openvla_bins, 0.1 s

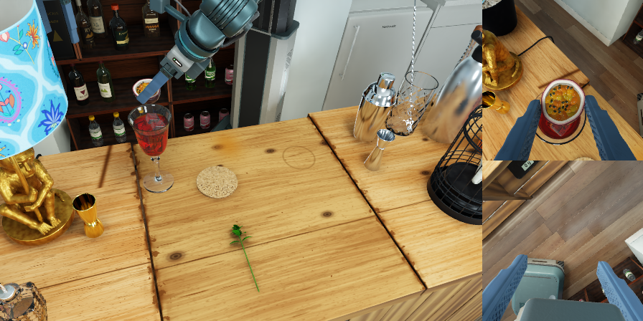R -448 -318 928, -7 69 72, -89 -37 27, 80. L -170 -138 709, -64 37 67, 30 -68 66, 49. Camera 1688, 7 -70 -72

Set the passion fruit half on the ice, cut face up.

128 128 128 128 128 128 255 128 128 128 128 128 128 155
